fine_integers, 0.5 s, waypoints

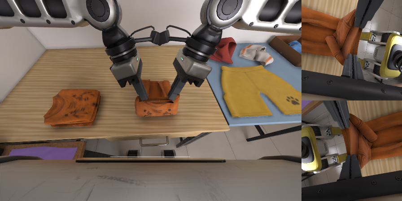R 289 -67 976, -29 30 -91, 95 1 -30, 2. L 289 23 975, -29 -31 -90, -95 0 31, 2. Base. Head 0 58. Camera 109 0 1233, 53 0 -85, 0 -100 0
28874,-6662,97646,-19484,-18779,8,191,28861,2279,97515,19586,-18587,15,182,0,0,0,-4,10132

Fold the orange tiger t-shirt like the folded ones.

33237,-6745,97068,-19336,-18419,433,0,33241,2251,96907,19553,-18261,-432,0,15,-1,0,-4,10144
